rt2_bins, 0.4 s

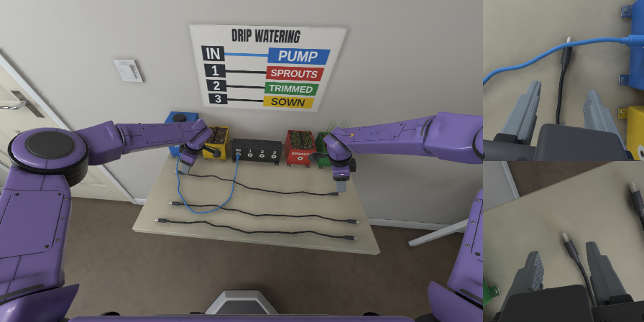R 515 -377 76, -10 -36 -93, -97 26 1, 50. L 601 219 76, 10 36 -93, 96 -26 0, 50. Base. Head 0 49. Camera 129 0 643, 66 0 -75, 0 -100 0

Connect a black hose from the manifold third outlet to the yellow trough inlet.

0 122 137 115 128 127 170 218 133 147 111 128 130 128 218 128 128 128 128 128
